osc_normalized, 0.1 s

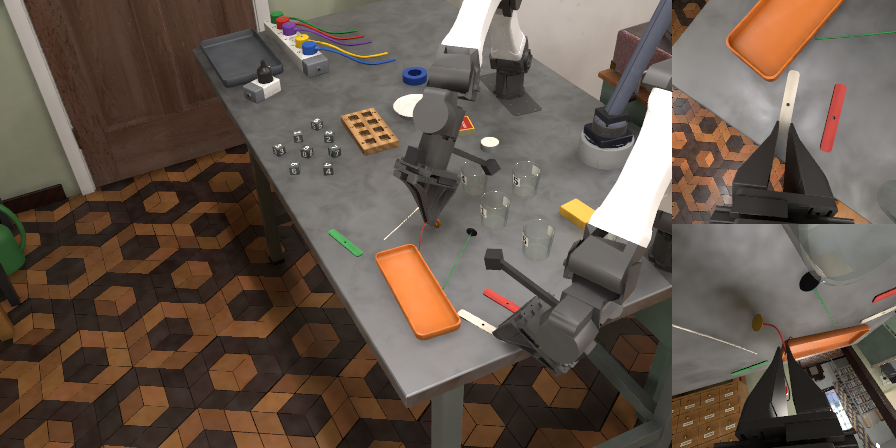R 410 111 46, 47 35 -81, -36 92 18, 8. L 392 361 15, 31 -38 -87, -84 -54 -7, 14. Camera 748 987 828, -15 -75 -64, -96 26 -9

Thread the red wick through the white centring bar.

[0.000, 0.000, 0.000, 0.000, 0.000, 0.000, 0.80, 0.000, 0.000, 0.000, 0.000, 0.000, 0.000, 0.72]
